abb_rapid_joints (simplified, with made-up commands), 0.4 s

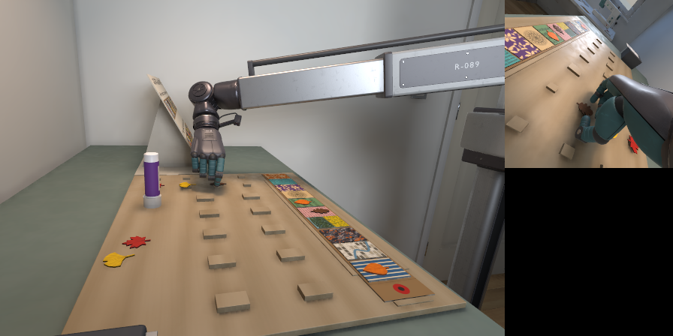R joints 32 80 305 35 -97 -115, 708 -288 875, 0 3 -100, 13 99 3, 14, tips 18 25 104, 17 71 106, 6 37 87, -9 31 78, -18 32 70. Torso joints 706. Base. Camera 880 365 1100, -37 -89 -26, -93 36 5
MoveAbsJ [31.7,80.2,305.2,34.9,-97.0,-114.8], v10, fine, tool0;
g_MoveTo 13.9;
Set_thumb [17.6,25.0,104.2];
Set_index [17.2,71.3,105.7];
Set_middle [6.1,36.5,87.0];
Set_ring [-8.7,31.2,78.0];
Set_little [-18.3,32.0,70.1];
Set_torso [705.7];
Set_base [0.0,0.0,0.0];

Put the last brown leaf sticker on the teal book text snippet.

MoveAbsJ [31.7,79.9,307.2,34.5,-97.6,-116.2], v20, fine, tool0;
g_MoveTo 7.7;
Set_thumb [17.6,28.0,104.2];
Set_index [18.2,64.4,104.7];
Set_middle [5.8,36.0,86.4];
Set_ring [-8.7,31.1,77.4];
Set_little [-18.0,32.4,71.0];
Set_base [0.0,0.1,0.0];
